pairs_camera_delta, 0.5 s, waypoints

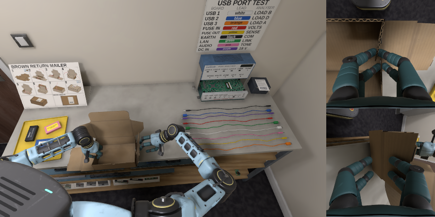R -102 209 958, -74 45 50, -66 -39 -64, 33, tips 19 -25 131, 19 25 131, -19 24 131, -19 -25 131. L -380 257 985, -2 60 80, -100 5 -7, 0, tips 18 -1 127, 19 -15 131, -19 -5 128, -19 9 130. Base. Camera 1849, 3 -60 -80

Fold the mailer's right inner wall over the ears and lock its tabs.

R: position x=-54 y=+15 z=+12 rotation rx=+0.5 ry=+6.8 rz=-5.1 grip=+1 thumb thumb_x=+0 thumb_y=+0 thumb_z=+0 index index_x=+0 index_y=+0 index_z=+0 middle middle_x=+0 middle_y=+0 middle_z=+0 ring ring_x=+0 ring_y=+0 ring_z=+0 | L: position x=-1 y=+4 z=+7 rotation rx=+0.0 ry=-0.2 rz=+0.1 thumb thumb_x=+1 thumb_y=-9 thumb_z=-5 index index_x=+0 index_y=+14 index_z=-5 middle middle_x=+0 middle_y=+13 middle_z=-7 ring ring_x=+0 ring_y=-11 ring_z=-6 | base forward=+0 left=+0 turn_left=+0.0
